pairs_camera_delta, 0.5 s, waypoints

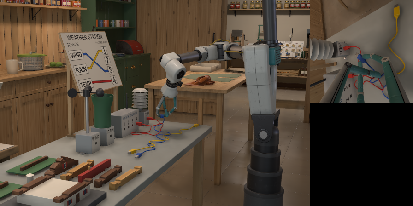R 37 58 2257, -22 74 64, 30 68 -67, 40, tips 0 53 154, 12 3 201, -13 3 201. Base. Camera 1305, 1 -98 -18

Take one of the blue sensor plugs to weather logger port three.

position x=-78 y=+25 z=-73 rotation rx=-0.4 ry=-39.0 rz=-6.3 grip=-15 thumb thumb_x=+0 thumb_y=+0 thumb_z=+0 index index_x=-14 index_y=-1 index_z=-4 middle middle_x=+16 middle_y=-3 middle_z=-5 | base forward=+0 left=+0 turn_left=+0.0
